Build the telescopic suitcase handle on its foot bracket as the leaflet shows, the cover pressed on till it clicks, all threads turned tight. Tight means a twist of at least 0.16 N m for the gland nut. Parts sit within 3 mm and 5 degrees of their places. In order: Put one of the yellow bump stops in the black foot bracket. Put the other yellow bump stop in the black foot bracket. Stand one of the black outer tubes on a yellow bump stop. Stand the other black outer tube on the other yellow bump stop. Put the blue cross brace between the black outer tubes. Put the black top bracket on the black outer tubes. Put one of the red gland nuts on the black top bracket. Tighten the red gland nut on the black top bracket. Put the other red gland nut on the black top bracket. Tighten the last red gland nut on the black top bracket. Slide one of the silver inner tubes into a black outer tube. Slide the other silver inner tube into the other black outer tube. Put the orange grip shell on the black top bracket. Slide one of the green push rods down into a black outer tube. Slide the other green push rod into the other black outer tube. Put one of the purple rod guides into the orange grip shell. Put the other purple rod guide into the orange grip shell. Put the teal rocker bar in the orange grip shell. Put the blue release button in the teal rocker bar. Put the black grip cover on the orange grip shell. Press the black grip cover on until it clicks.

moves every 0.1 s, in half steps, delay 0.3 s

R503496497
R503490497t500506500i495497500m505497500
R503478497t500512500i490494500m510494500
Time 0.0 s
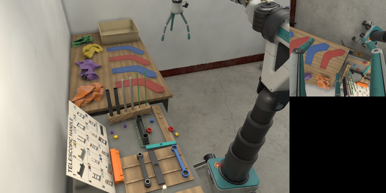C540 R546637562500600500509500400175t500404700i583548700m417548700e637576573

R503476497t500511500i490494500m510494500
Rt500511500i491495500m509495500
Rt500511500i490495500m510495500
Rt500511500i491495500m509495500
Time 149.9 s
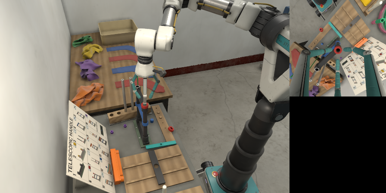C540 R497651426497600502414498449046t500471699i526515699m475515699e543560503

R558572525507474515500
R564592528504474515500e518544547
R568602530504474515500
R569604532503474516500
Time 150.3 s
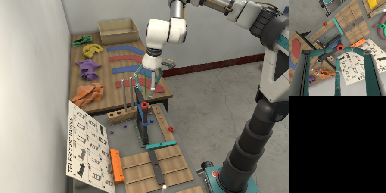C540 R502646428487599505424493435046t500471699i526515699m475515699e547557508

R571606530503474516500
R569604529503474516500
R568604530501472517500e537604552
R568604530501472517500e550622560
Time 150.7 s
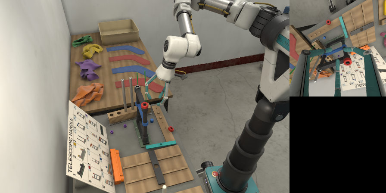C540 R513663434476597505437488423046t500471699i526515699m475515699e549566516

R568604533498474517500e571636563
R568604533498474517500e585628565
R565602533498474517500e596612562
R565604533498474517500e602596557
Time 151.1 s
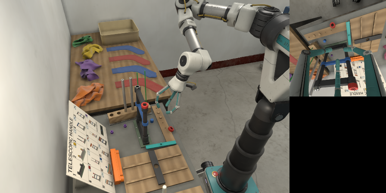C540 R524683439466594501452484414046t500471699i526515699m475515699e555584524

R561604531497474518500e597576548
R555602527497476515500e587560538
R539590517499484511500e563550521
R518574506499492506500
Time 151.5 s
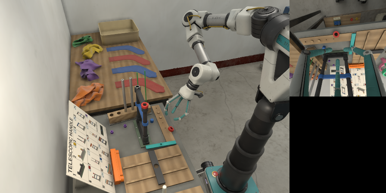C540 R535702445457590494468479408046t500471699i526515699m475515699e570606534

R502552496
R493532495
R492516496
hold
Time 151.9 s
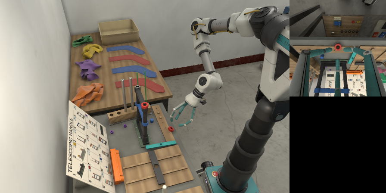C540 R542719449452587489480476405046t500471699i526515699m475515699e581617538

R500502497
hold
R500498497
hold
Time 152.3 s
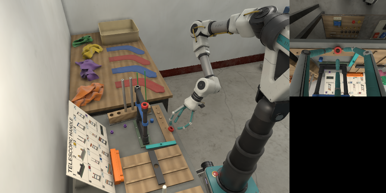C540 R541723449452587488480476405046t500471699i526515699m475514699e581619536

hold
hold
hold
hold
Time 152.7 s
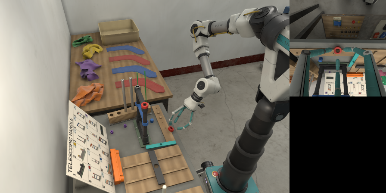C540 R541724448452587488480476405046t500471699i526515699m475514699e581619536

hold
R496506495
R491514495
R485524494
R483530495
R485528494
R488522494
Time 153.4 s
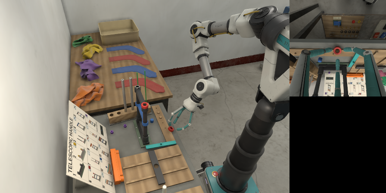C540 R539725448452587488480476405046t500471699i526515699m475515699e580620535

R492512496
hold
hold
Rt500502500i498499500m502499500
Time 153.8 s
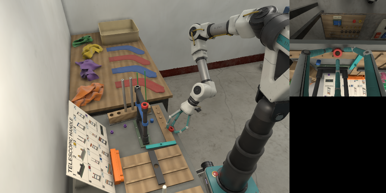C540 R537731447452587488480476405046t500471699i526515699m475514699e579622533

Rt500504500i496498500m504498500
Rm504498500
Rt500504500i497498500m504498500
Rt500504500i497498500m504498500
Ri497498500m503498500
Rt500501500i499499500
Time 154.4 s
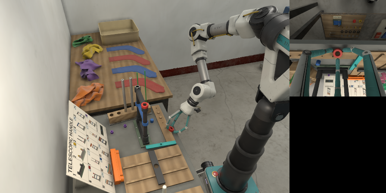C540 R536731447452587488480476405039t500474699i522513699m478513699e578622533

Rt500505499i492495498m508495498
Rt500511497i486492495m514492495
Rt500513496i483491494m516491494
Rm516491494
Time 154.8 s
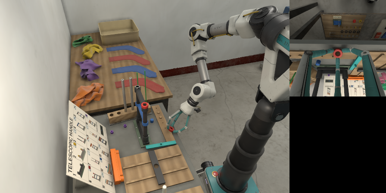C540 R536731447452587488480476405032t500478699i520512699m481511700e578622533

Ri485491495
hold
Rt500511497
hold
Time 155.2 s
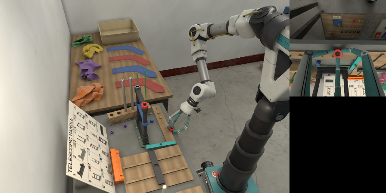C540 R536731447452587488480476405028t500480698i518511699m483510699e578622533

hold
R504480499
R507460499500496497500
R506428501502486496500e505446532
R501404502504476492500e504422540
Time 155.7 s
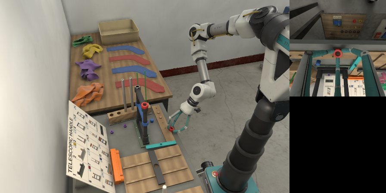C540 R536731447452587488480476405028t500480698i518510699m483510699e578622533

R496384501507468489500
R491378502507464487500
R483380504507462487500
R469384507508462488500
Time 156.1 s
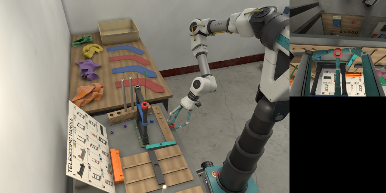C540 R537720447455588486487477403028t500480698i518510699m483510699e579615537

R453390512510462490500
R440396515510462490500i484492495e499416511
R429400516510462490500
R423402519512464490500
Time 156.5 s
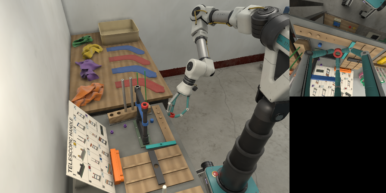C540 R534699448466592480508482402028t500480698i518510699m483510699e580598543

R418404520512464490500
R418404520514462492500
R420404518514462492500
R421404517512462493500e463444470
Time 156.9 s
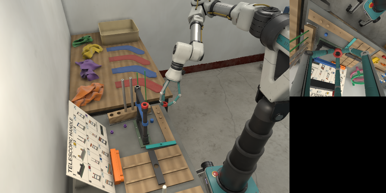C540 R522681452476595479530487405028t500480698i518511699m483510699e579584544

R421404517513462494500e462442466
R421404517515462496500
R423408519515462496500
R426416516515464496500
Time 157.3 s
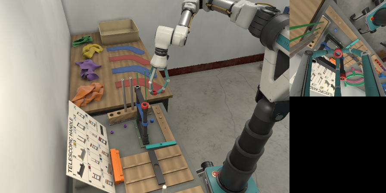C540 R508664456486597482551492414028t500480698i518511699m483510699e572574540

R440456512516464497500
R459500507514464499500
R480538503513470500500
R493552501508476501500e484514487
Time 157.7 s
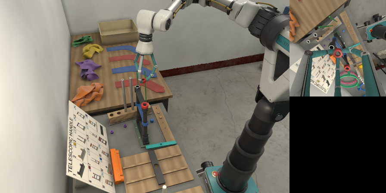C540 R493648460492599488569497428028t500480698i518511699m483510699e564564532

R502546499507486502500
R503532497504492502500
R503518497
R503510497
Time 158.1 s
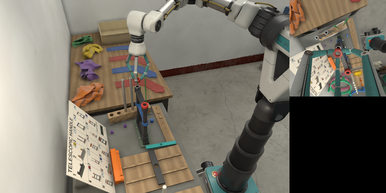C540 R488652462495600494582501443028t500480698i518511699m483510699e559565527

hold
hold
hold
R502502499
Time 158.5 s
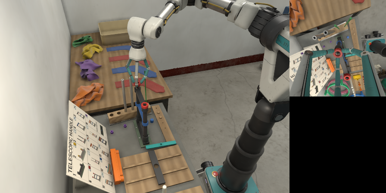C540 R488657462495600496584502446028t500480698i518511699m483510699e558566526

R502508499
R502510499
R502510499
R502506499
R503506497
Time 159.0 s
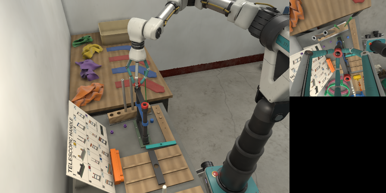C540 R488658462495600496584502446028t500480698i518511699m483510699e558566526

R503504497
R503504497
hold
hold
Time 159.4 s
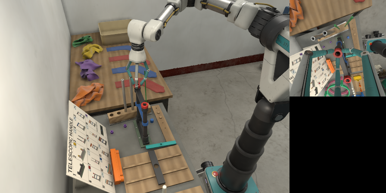C540 R487660462495600496584502446028t500480698i518511699m483510699e558567526

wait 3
R504500499
hold
Rt500510497i485491495m517492494
hold
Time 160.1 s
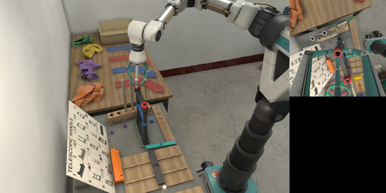C540 R487660462495600496584502446028t500480698i518511699m483510699e557568526

hold
R503500497502500496500t500511497i483490494m518491493
R505500496507500492500
R503500495508500491500
R503500495507506492500
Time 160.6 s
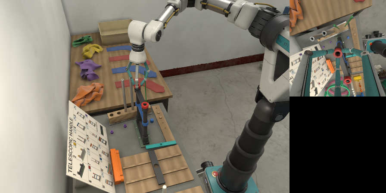C540 R488661462495600496584502446028t500480698i518511699m483510699e558568526

R505500496503542495500
R504500499500582497500e497496497
R504500499500610500500t500512497i481491494m516490494
R502500499500620500500
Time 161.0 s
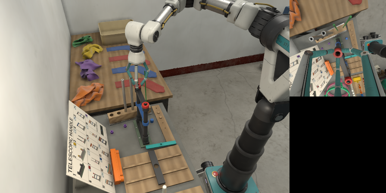C540 R488660462499600500582500443028t500480698i519510699m484510698e555567523

R503500497500622500500i480492493m515489494e497498497
R503500497500622500500
R503500497500622500500e500490497
R503500497500622500500
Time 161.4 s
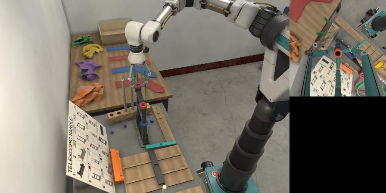C540 R488660462500600500530500405028t500480698i519510699m485511698e555566522

R500500497500622500500
R500500497500622500500e499498498
R502500499500622500500m515489494
R503500497500624500500e497496497
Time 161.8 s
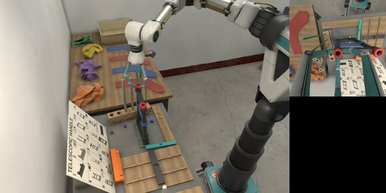C540 R488660462500600500457500410028t500480698i519510699m484510698e555565522

R503500497500624500500
R503500497500622500500e500492497
R502500499498622501500
R502500499498622501500
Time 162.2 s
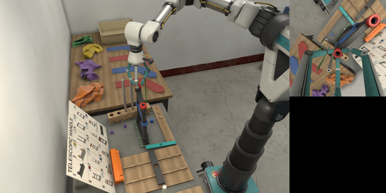C540 R488661462500600500406500465028t500480698i518511699m484510698e554564521

R502500499500622500500e497496497
R502500499500622500500
R502500496500624500500e499490496
R503500497500624500500
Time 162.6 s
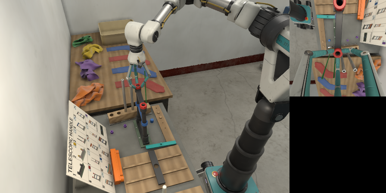C540 R488661462500600500408500539028t500480698i518511699m483510698e554563521

R503500497500622500500
R502500499500616500500e500492497
R502500499500580500500
R502500499500540500500
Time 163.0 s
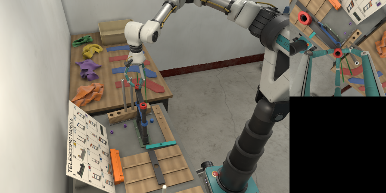C540 R488661462500600500460500592028t500480698i518511699m483510698e554561520

hold
hold
hold
Rt500506498i491495497m508494497
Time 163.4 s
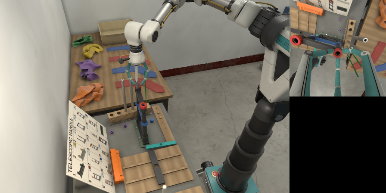C540 R488661462500600499503501600028t500480698i518511699m483510698e554559520

Rt500499500i500500501m500500501
Ri501501500m499500500
Rt500499500i501501500m499501500
Rt500498500i501501499m499501499
Rt500497500i502501500m498501500
Rt500495500i504502500m495503500
Rt500496501m495503501
Rt500497501m496502501
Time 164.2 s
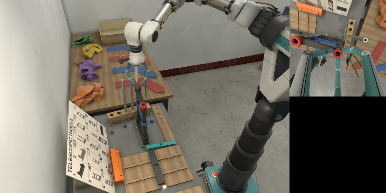C540 R488661462500600499504501600033t500477698i521512699m481511699e554559520

hold
R503496497t500499500m499500500
R503494497i501501501m499500500
R503494497501476502500
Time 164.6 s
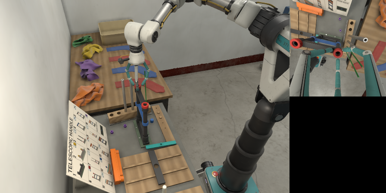C540 R488661462500600499504501600043t500472699i524514699m476514699e554559520

R503494497501434502500
R503496497500396500500e501508504
R502498499500378500500
R502498499500372500500
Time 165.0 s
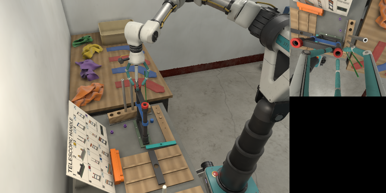C540 R488661462500600499500501600045t500471699i525515700m475514699e554559520

R503498497500370500500e502512506
R503498497500370500500
R503496497500370500500
R503498497500372500500e501510504
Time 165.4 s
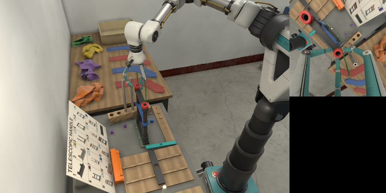C540 R488661462500600500436500576046t500471699i525515700m475514699e554561521

R502498499500372500500
R502498499501370502500
R502498499501370502500e501510504
R503496497500370500500
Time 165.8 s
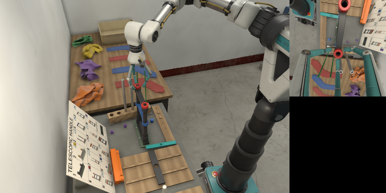C540 R488660462500600500400500506046t500471699i525515700m475514699e554563521

R503496497500370500500e501504502
R503498497500370500500
R503498497500370500500
R503498497500372500500e501510504
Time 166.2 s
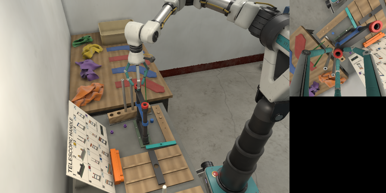C540 R488660462500600500427500432046t500471699i525515700m475514699e554564522

R503498497500372500500
R502496499500370500500e498506501
R502496499501370502500
R502498499501394502500
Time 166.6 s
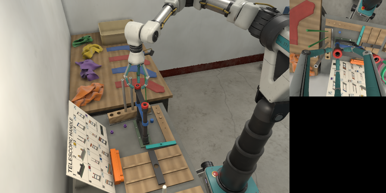C540 R488661462500600500500500400046t500471699i525515700m475514699e555566522

R503498497500438500500
hold
hold
Rt500505500i495497500m504498500
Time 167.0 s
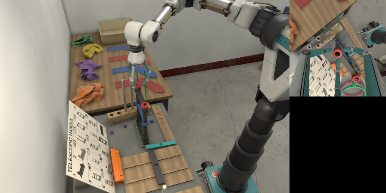C540 R488661462500600500570500428046t500471699i525515700m475514699e554567522

hold
Rt500505500i495497499m504498500
R503498497t500505500i496497500m504497500
Rt500504499i494496498m505497498
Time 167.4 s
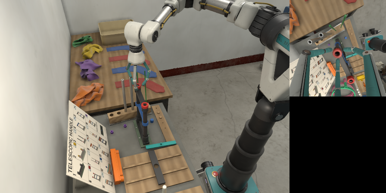C540 R488660462500600500577500436043t500472699i524514700m476514699e554567522

Rt500509497i488493496m511493496
Rt500514495i482490493m518490493
Rt500514496i482490494m518489494
R503498497500524500500e503492500
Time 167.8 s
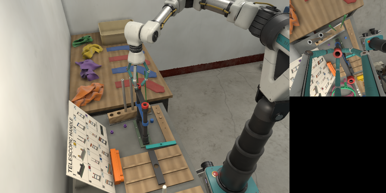C540 R488660462500600500577500436031t500478699i519511699m481511699e554567522

R503498497500568500500m517488494
R503498497500606500500
R502498499501624502500e501500502
R502498499501630502500
